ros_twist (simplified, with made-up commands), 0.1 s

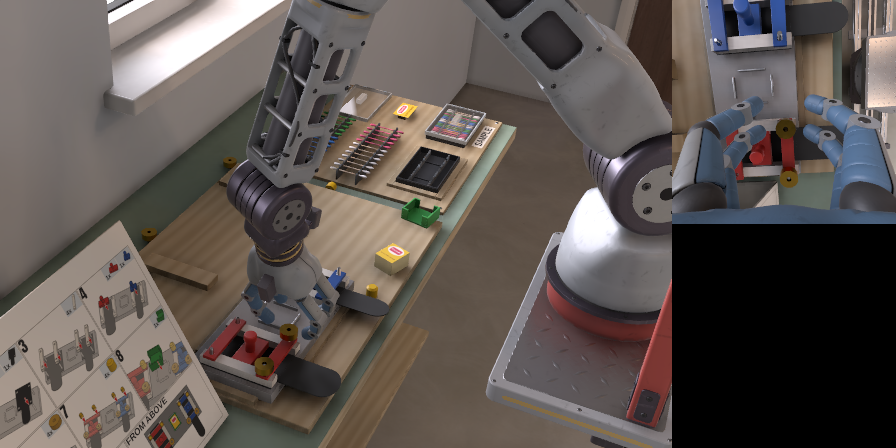R 648 114 89, 0 -34 -94, -100 4 -2, 43, tips 18 -29 147, 18 30 146, -18 30 146, -18 -30 147. Camera 245 1003 899, 30 -77 -56, -91 -40 6

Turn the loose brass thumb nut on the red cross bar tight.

twist: {linear: {x: -0.006, y: 0.027, z: 0.005}, angular: {x: 0.72, y: -0.17, z: -0.66}}
gripper: {position: 0.026}
thumb: {thumb_x: 0.000, thumb_y: 0.032, thumb_z: 0.000}
index: {index_x: 0.000, index_y: -0.036, index_z: 0.000}
middle: {middle_x: 0.000, middle_y: -0.035, middle_z: 0.000}
ring: {ring_x: 0.000, ring_y: 0.034, ring_z: 0.000}
